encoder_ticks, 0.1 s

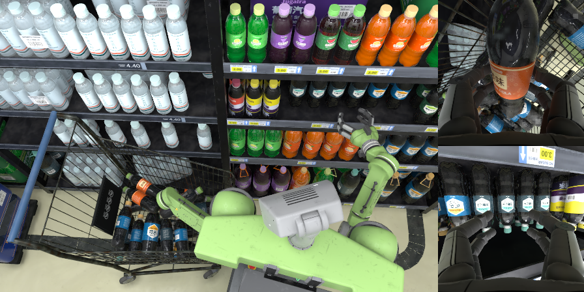R joints 7 -7 51 105 64 -95 -80, 605 -121 1189, 85 46 -25, -48 88 0, 60, tips 18 -38 147, 18 38 147, -18 38 146, -18 -37 146. L joints 71 -20 37 78 47 -106 8, 251 523 712, 25 4 -97, -68 -70 -20, 55, tips 19 37 146, 18 -35 146, -18 -34 146, -18 38 146. Torso joints 689. Base. Camera -250 86 2432, 43 17 -88, 27 -96 -5
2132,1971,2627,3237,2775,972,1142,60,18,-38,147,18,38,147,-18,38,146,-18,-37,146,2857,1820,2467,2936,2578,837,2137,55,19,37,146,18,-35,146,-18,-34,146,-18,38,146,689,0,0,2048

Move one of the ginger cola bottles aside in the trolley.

2133,1971,2627,3238,2776,972,1142,60,18,-39,147,18,37,147,-18,39,146,-18,-37,147,2832,1811,2490,2910,2522,804,2325,41,19,1,133,18,14,124,-18,15,123,-18,-14,123,689,0,0,2048
